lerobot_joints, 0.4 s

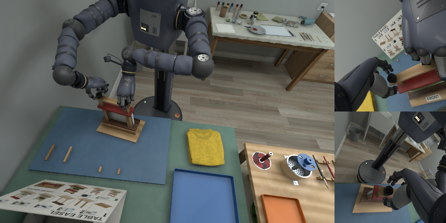R joints 83 8 -86 49 113 -111 -123, 539 -60 298, -1 0 -100, -98 19 0, 43, tips 15 18 124, 24 76 125, 6 76 125, -10 40 66, -22 39 59. L joints 86 30 -94 115 48 -93 102, 517 81 297, 0 -1 -100, -96 -29 0, 44, tips 15 -17 124, 24 -76 126, 6 -77 126, -10 -40 66, -21 -39 60. Torso joints 782. Base. Camera 920 458 922, -57 -22 -80, -43 90 6
{"right_j1.pos": 83.3, "right_j2.pos": 8.3, "right_j3.pos": -85.8, "right_j4.pos": 49.2, "right_j5.pos": 113.2, "right_j6.pos": -110.5, "right_j7.pos": -123.2, "right_grip.pos": 45, "right_thumb_x.pos": 15.5, "right_thumb_y.pos": 17.5, "right_thumb_z.pos": 123.9, "right_index_x.pos": 24.2, "right_index_y.pos": 75.8, "right_index_z.pos": 124.8, "right_middle_x.pos": 6.3, "right_middle_y.pos": 76.2, "right_middle_z.pos": 125.2, "right_ring_x.pos": -10.3, "right_ring_y.pos": 39.9, "right_ring_z.pos": 65.6, "right_little_x.pos": -21.6, "right_little_y.pos": 39.3, "right_little_z.pos": 59.3, "left_j1.pos": 85.7, "left_j2.pos": 30.0, "left_j3.pos": -94.4, "left_j4.pos": 114.7, "left_j5.pos": 47.7, "left_j6.pos": -93.2, "left_j7.pos": 102.3, "left_grip.pos": 46, "left_thumb_x.pos": 15.1, "left_thumb_y.pos": -17.1, "left_thumb_z.pos": 124.1, "left_index_x.pos": 24.2, "left_index_y.pos": -75.9, "left_index_z.pos": 125.6, "left_middle_x.pos": 6.5, "left_middle_y.pos": -76.7, "left_middle_z.pos": 125.6, "left_ring_x.pos": -9.7, "left_ring_y.pos": -40.3, "left_ring_z.pos": 65.9, "left_little_x.pos": -21.5, "left_little_y.pos": -38.7, "left_little_z.pos": 59.6, "t1.pos": 782.0, "forward.pos": 0.0, "left.pos": 0.0, "turn_left.pos": 0.0}

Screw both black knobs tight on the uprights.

{"right_j1.pos": 83.3, "right_j2.pos": 8.1, "right_j3.pos": -85.8, "right_j4.pos": 49.2, "right_j5.pos": 113.0, "right_j6.pos": -110.6, "right_j7.pos": -123.1, "right_grip.pos": 37, "right_thumb_x.pos": 15.5, "right_thumb_y.pos": 24.6, "right_thumb_z.pos": 123.9, "right_index_x.pos": 23.2, "right_index_y.pos": 68.8, "right_index_z.pos": 124.8, "right_middle_x.pos": 6.3, "right_middle_y.pos": 69.3, "right_middle_z.pos": 125.2, "right_ring_x.pos": -10.4, "right_ring_y.pos": 40.1, "right_ring_z.pos": 65.6, "right_little_x.pos": -20.9, "right_little_y.pos": 38.8, "right_little_z.pos": 59.5, "left_j1.pos": 85.7, "left_j2.pos": 29.6, "left_j3.pos": -94.5, "left_j4.pos": 114.2, "left_j5.pos": 47.9, "left_j6.pos": -93.6, "left_j7.pos": 102.5, "left_grip.pos": 37, "left_thumb_x.pos": 15.0, "left_thumb_y.pos": -24.1, "left_thumb_z.pos": 125.1, "left_index_x.pos": 23.2, "left_index_y.pos": -67.9, "left_index_z.pos": 125.6, "left_middle_x.pos": 6.5, "left_middle_y.pos": -68.7, "left_middle_z.pos": 125.6, "left_ring_x.pos": -9.7, "left_ring_y.pos": -40.3, "left_ring_z.pos": 66.4, "left_little_x.pos": -21.1, "left_little_y.pos": -39.1, "left_little_z.pos": 59.0, "t1.pos": 782.0, "forward.pos": 0.0, "left.pos": 0.0, "turn_left.pos": 0.0}
